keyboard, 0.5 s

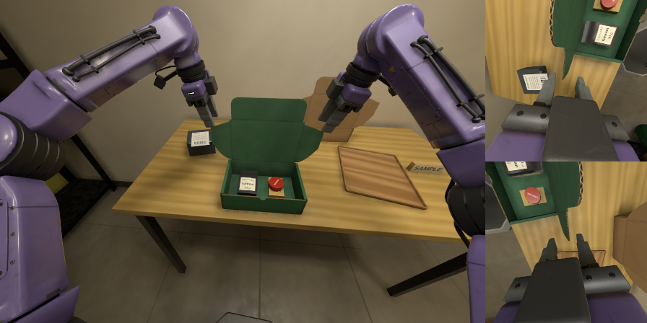R 245 216 436, -16 96 22, 9 -21 97, 40. L -96 215 466, 19 96 18, -9 20 -97, 40. Base. Head 9 40. Camera 460, 0 64 77, 100 0 0

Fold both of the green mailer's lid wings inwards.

R> a5 f36 w8 e1 L> d8 f36 w9 e1
